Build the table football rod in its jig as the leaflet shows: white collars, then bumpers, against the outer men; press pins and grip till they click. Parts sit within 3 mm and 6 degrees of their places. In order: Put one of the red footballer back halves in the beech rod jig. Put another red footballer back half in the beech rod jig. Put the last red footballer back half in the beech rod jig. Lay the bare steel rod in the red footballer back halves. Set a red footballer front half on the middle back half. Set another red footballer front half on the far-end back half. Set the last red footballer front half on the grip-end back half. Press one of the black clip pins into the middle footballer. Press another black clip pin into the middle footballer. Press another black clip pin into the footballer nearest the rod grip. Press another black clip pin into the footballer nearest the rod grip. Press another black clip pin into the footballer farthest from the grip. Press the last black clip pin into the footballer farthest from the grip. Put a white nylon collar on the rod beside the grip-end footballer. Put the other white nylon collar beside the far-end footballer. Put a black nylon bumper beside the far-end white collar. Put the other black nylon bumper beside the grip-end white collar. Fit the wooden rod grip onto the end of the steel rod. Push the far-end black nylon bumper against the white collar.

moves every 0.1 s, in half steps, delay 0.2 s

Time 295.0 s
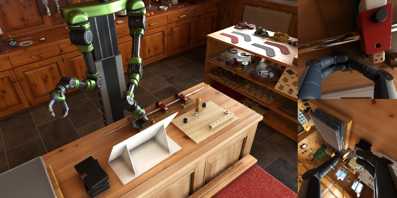C534 R359701514511559420555564554042t500470645i512529647m488529647e383722641 L472764553500600500596500528004t500512630i512493631m488488631e465698633

hold
hold
hold
L500494503
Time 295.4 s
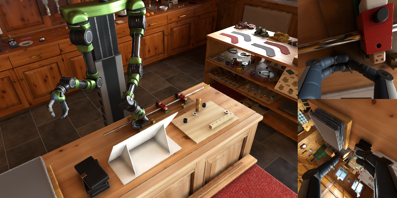C534 R359701514511559420555564554042t500470645i512529647m488529647e383722641 L472765553500600500596500528002t500511629i512494629m488489631e465698633

L500488503t500497499
L500482503
L500478503
L500474503
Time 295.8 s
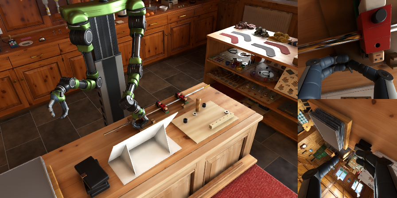C534 R359701514511559420555564554042t500470645i512529647m488529647e383722641 L472764553500600500596500528002t500510629i512494629m488489631e465698633

L500470503498500499500
L499470502494498498500
L497472500486498499500
L492472501470494497500
